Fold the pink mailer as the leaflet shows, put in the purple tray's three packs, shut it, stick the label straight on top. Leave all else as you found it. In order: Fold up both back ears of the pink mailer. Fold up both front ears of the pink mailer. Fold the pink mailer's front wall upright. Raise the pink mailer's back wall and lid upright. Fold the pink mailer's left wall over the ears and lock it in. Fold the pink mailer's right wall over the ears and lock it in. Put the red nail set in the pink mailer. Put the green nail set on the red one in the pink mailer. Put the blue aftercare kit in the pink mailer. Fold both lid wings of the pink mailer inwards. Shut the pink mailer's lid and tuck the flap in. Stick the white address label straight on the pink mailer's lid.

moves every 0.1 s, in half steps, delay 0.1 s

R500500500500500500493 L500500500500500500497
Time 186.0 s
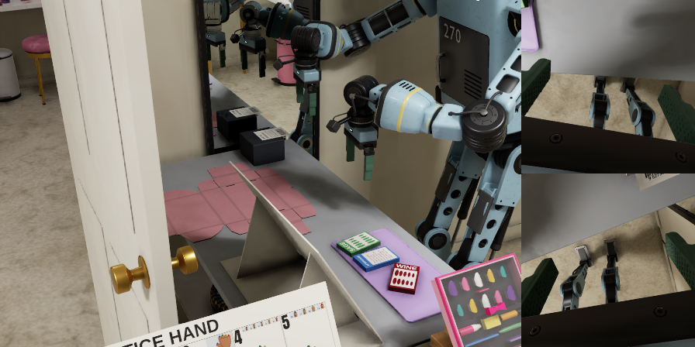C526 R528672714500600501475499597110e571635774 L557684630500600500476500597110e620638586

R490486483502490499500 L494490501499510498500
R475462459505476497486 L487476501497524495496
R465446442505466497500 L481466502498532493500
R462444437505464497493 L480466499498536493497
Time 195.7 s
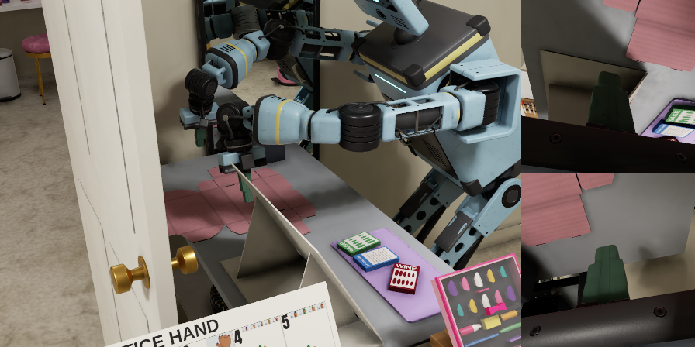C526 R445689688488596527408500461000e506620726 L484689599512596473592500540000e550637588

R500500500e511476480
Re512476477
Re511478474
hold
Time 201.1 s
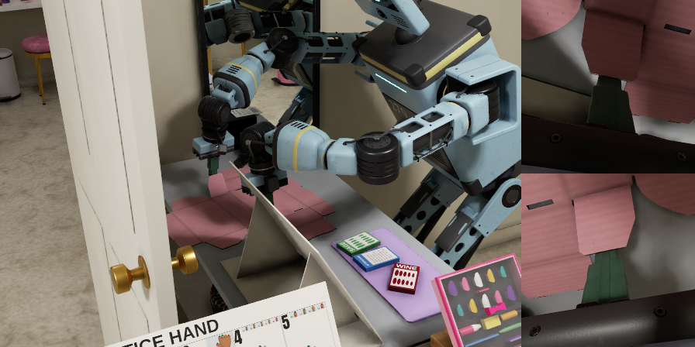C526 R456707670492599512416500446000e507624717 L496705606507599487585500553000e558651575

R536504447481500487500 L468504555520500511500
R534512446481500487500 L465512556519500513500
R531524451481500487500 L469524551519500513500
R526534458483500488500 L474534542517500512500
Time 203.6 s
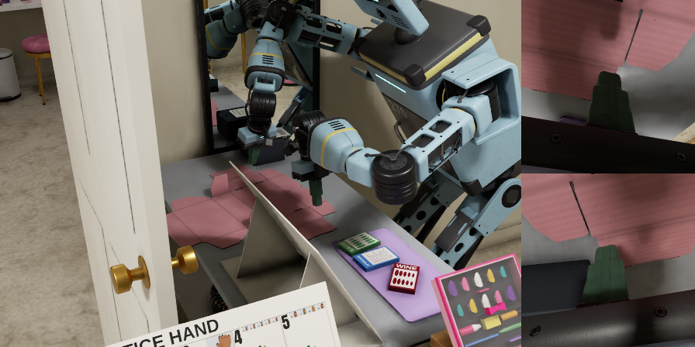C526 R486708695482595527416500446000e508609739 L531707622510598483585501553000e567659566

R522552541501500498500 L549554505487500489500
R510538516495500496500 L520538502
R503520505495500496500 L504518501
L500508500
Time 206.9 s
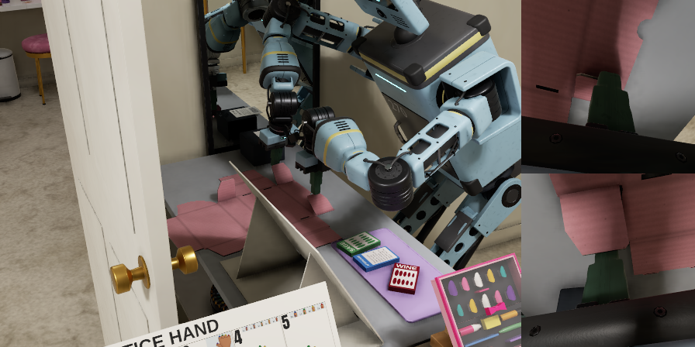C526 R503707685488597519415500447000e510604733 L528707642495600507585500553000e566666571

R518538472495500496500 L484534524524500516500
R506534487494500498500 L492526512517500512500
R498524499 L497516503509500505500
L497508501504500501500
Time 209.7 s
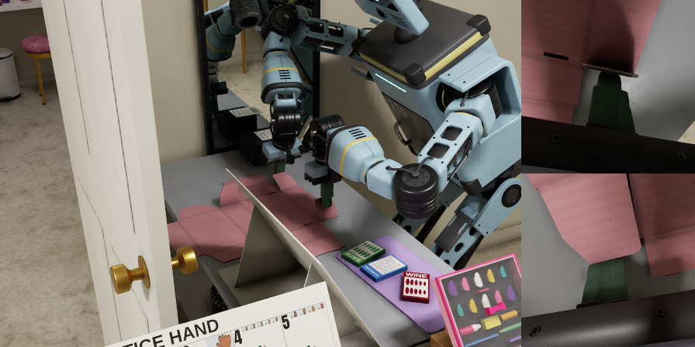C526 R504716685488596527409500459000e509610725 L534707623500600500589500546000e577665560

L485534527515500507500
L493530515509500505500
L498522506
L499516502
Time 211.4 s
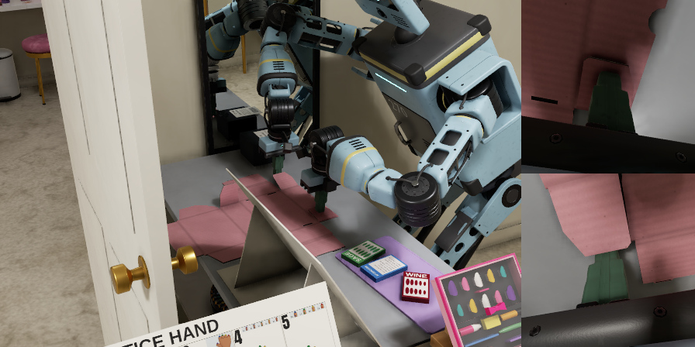C526 R504713682495599509411500454000e507610737 L531714629494599511589501546000e579670561

R506484481495500496500
R506490483
R503498490
hold
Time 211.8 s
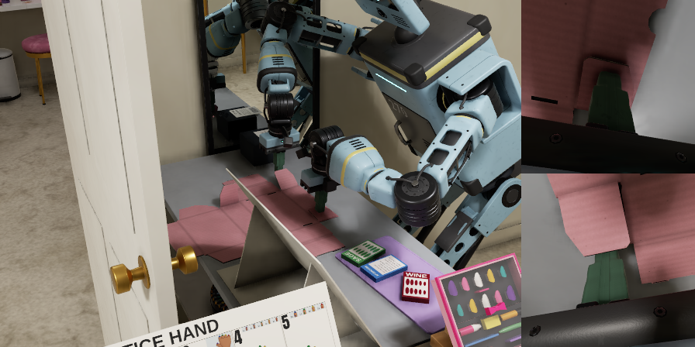C526 R505710679496600507411500454000e508609737 L531714629494599511589501546000e579670561

hold
hold
R501502496
R507494484498500499500
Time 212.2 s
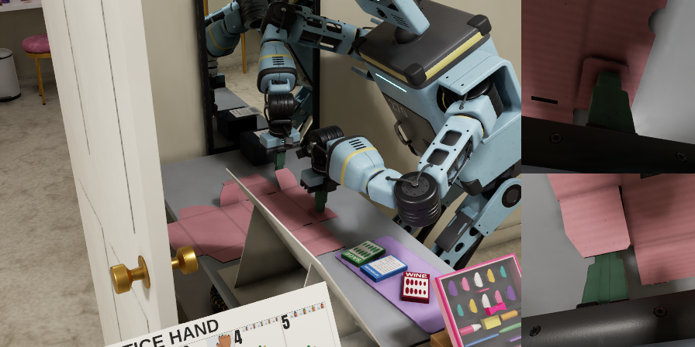C526 R505710679497600507411500454000e508610737 L531714629494599511589501546000e579670561

R516488470496500499500
R523488455495500496500
R526494447495500496500
R527504444491500495500
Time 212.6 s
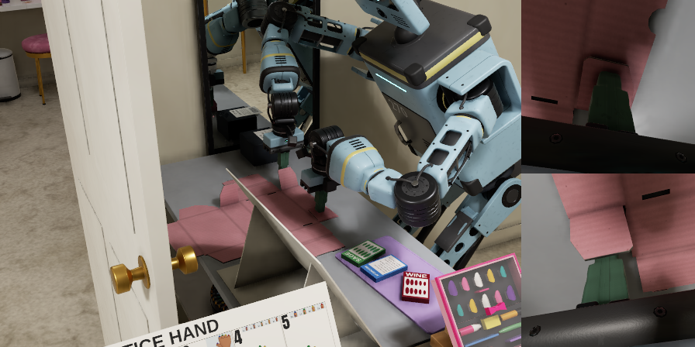C526 R509707671498600504411500454000e508610732 L531714629494599511589501546000e579670561

R529516444485500493500
R524528453484500491500
R516536463484500491500
R510536476487500494500
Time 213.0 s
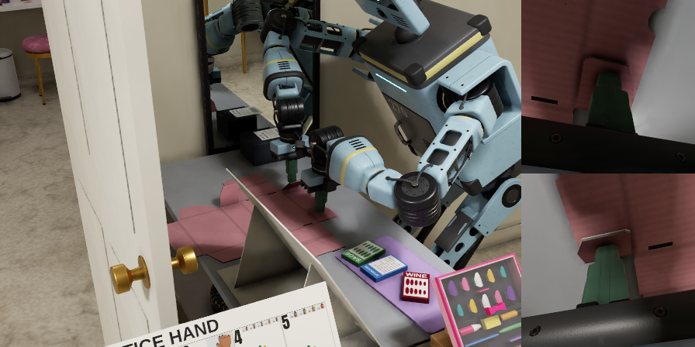C526 R514710662502600496411500454000e507614729 L531714629494599511589501546000e579670561

R504528489492500498500
R499518496496500499500
R498510499
hold
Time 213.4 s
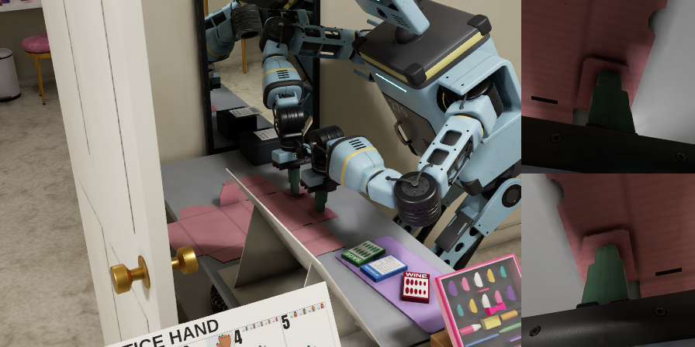C526 R516715658505599489411500454000e506619728 L531714629493599511589501546000e579670561

hold
R499488497 L497494501501500498516
R501448496 L495454503
R491424489500500500512 L493426502498500499533
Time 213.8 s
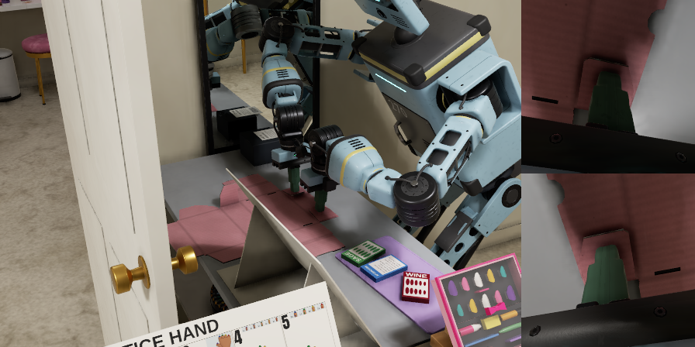C526 R516713658506599489411500454000e506619729 L531712629494599511589500546004e579670561

R471436480498500499500 L496432499496500499500
R450468467495500496534 L495460496495500496524
R432496457493500496500 L495488496493500496500
R431512459495500496530 L499504497493500496516
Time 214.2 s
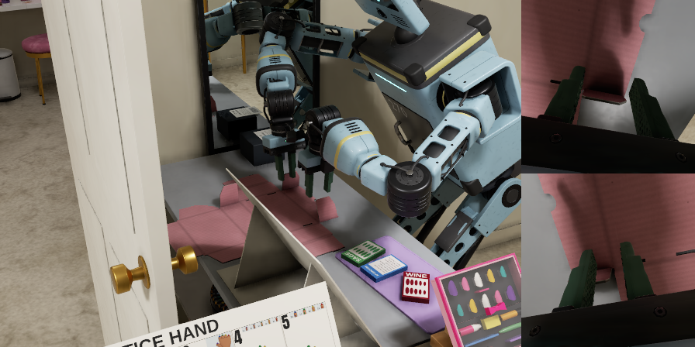C526 R508702652507599487411500454033e506616731 L530700629496600508589500546050e574664562

R446518466 L503510497
R459520470499500502530 L505512497498500499513
R464520469499500502500 L506514496496500499500
R463522471500500500531 L506514496496500499512
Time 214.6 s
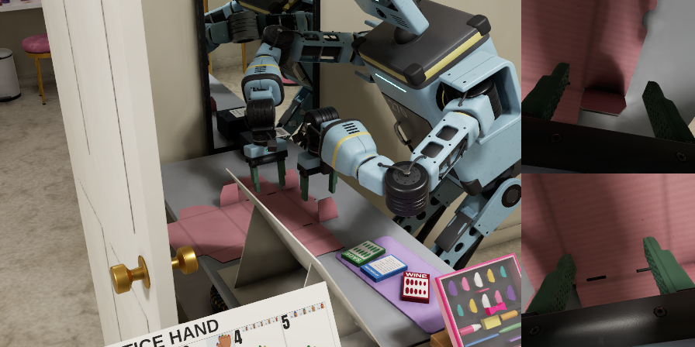C526 R496706645508599485411500454076e506624725 L530702628497600505589500546076e573664563

R461522471 L506514496
R468530475 L507516492498500499500
R483544482 L510518482497500497500
R493550489 L516518471495500496500
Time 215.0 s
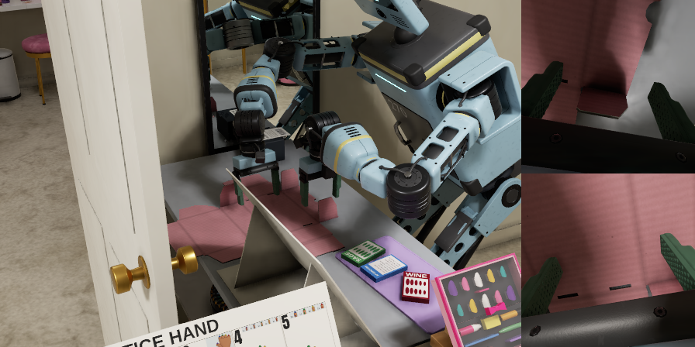C526 R489713639508599485411501454100e507634716 L532706626499600503589500546088e575666562

R497548495 L522516459
R498532499 L521512461496500499500
R500532500 L509508478
hold
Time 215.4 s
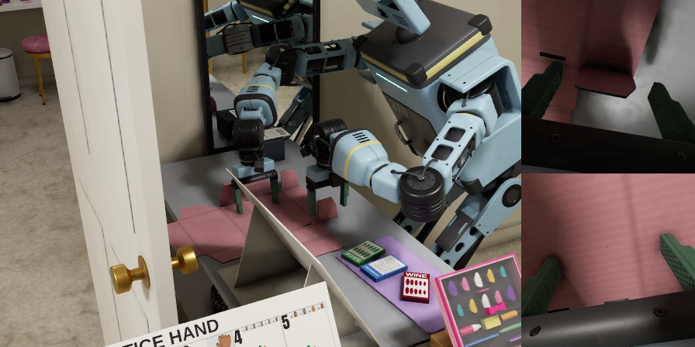C526 R489717638508599485411500454100e507637714 L536708619499600500589501546088e580666558

hold
hold
L489498494
L474496489
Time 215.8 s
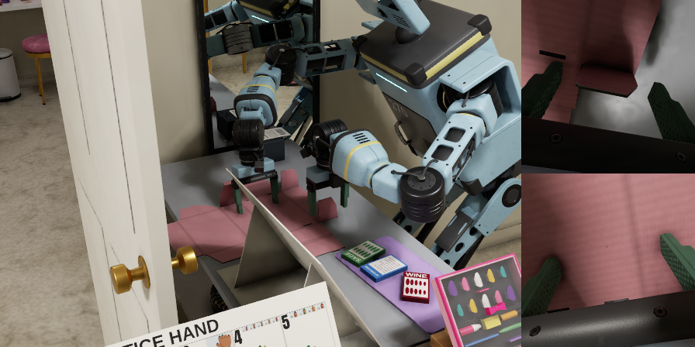C526 R489717638508599485411500454100e507637714 L536709619500600500589500546088e580666558

L464488486
L465476484
L464468482
L456470475
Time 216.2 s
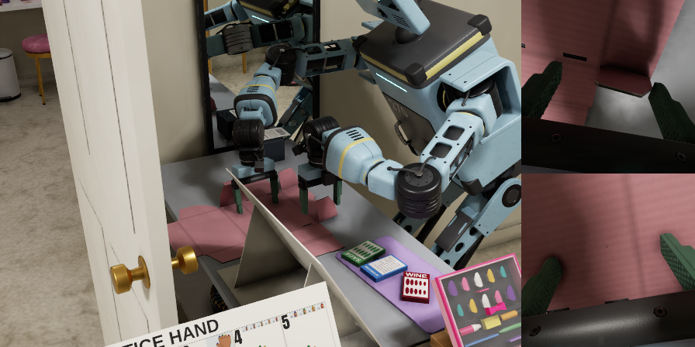C526 R489717638508599485411500454100e507637714 L530705617500600500589500546089e578664558

L448478473
L443492469
L442504466
L445518467
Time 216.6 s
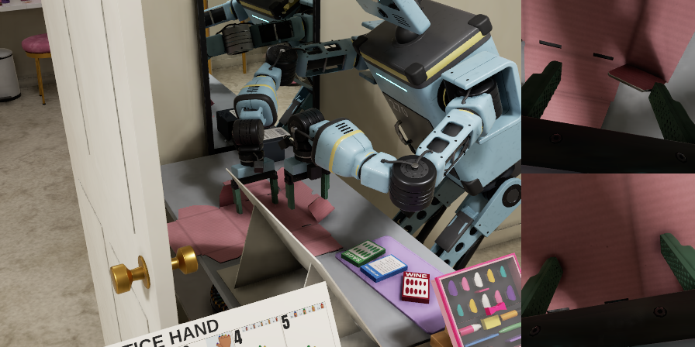C526 R488717638508599485411500455100e507637714 L521698612502600501589498545089e575660560

L477518488498500506511
L526506517500500506500
L559508544504500508500
L564520563510500509500
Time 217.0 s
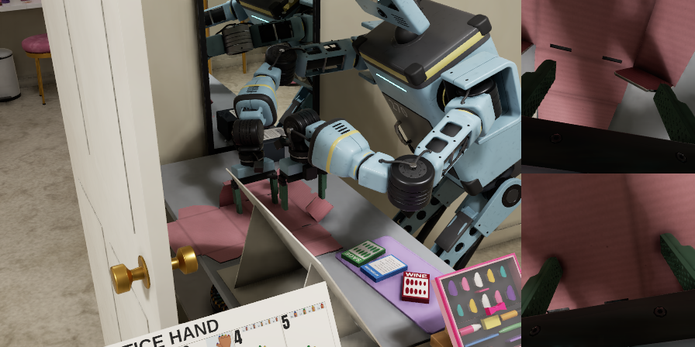C526 R488717638508599485411500455100e507637714 L523699615499600503589499545100e575661559

L541538574515500511500
L509558576522500511500
L478562573523500512500
L461552563522500511500
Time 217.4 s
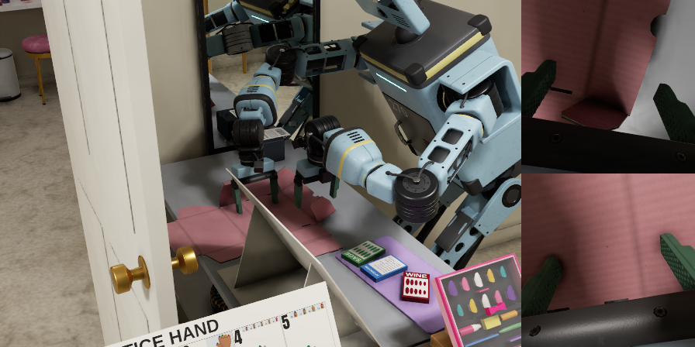C526 R488717638508599485411500455100e507637714 L527707629492599515589500545100e578668561

L455526542518500508500
L456496517511500506500
L460476500505500504500
L461472490
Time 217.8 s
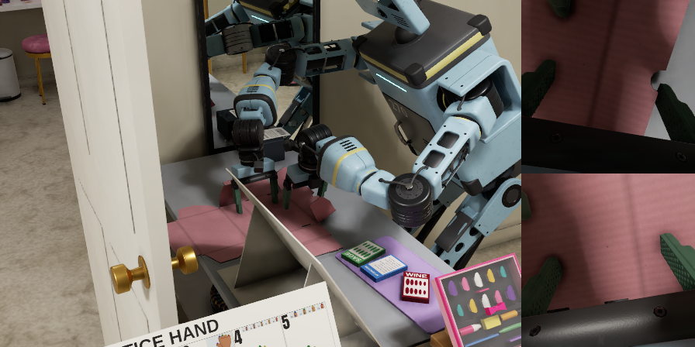C526 R488717638508599485411500455100e507637714 L519710637487596525589500545102e576674565

L456482481
L451500478
L453520476500498500500
L463536479
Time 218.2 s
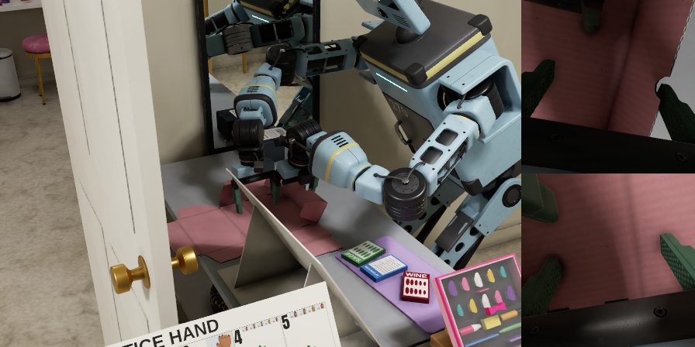C526 R488717638508599485411500455100e508637714 L512707634488596527589499545101e573671567

L478540484501498498500
L487538489
L494536494501500498500
L497536497
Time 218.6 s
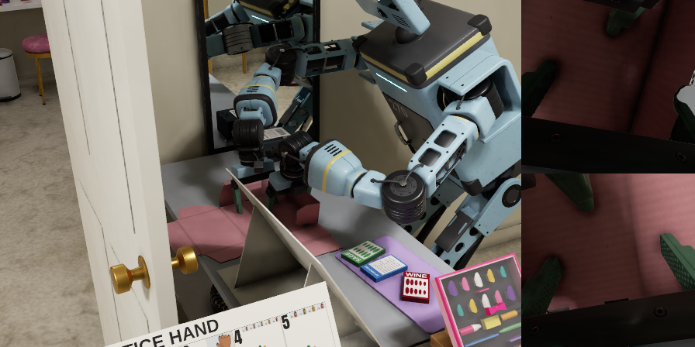C526 R488717638508599485411500455100e507637714 L508714632489595528589498545100e573673568

L497534497
L497534497
hold
L499532497
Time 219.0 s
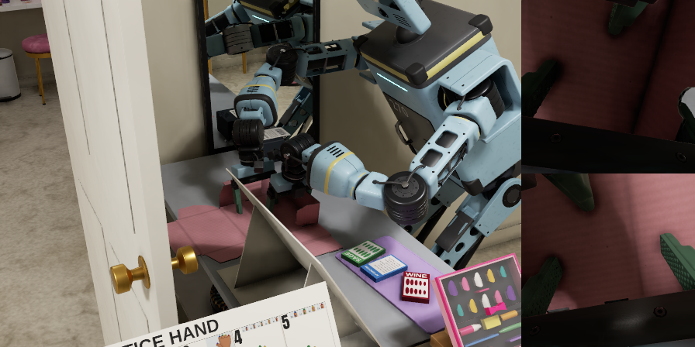C526 R488717638508599485411500455100e508637714 L508715632485595527589501545099e574674568

hold
R502516501
R499486497
R480470496502500501497
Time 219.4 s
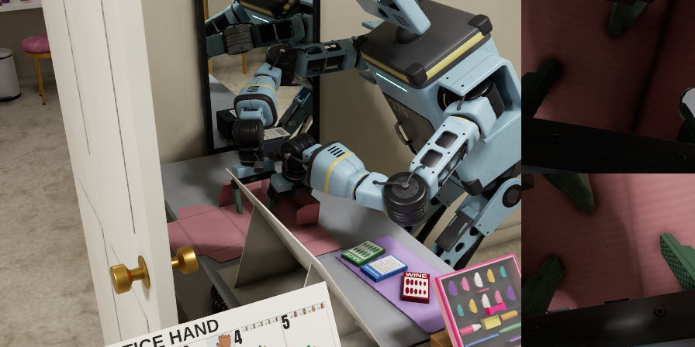C526 R489716638508599486411501454100e507637714 L508715632485595526589502546099e574674568

R447470495503500503500
R429484498507500504494
R424492501511500506500
R431496518515500507500
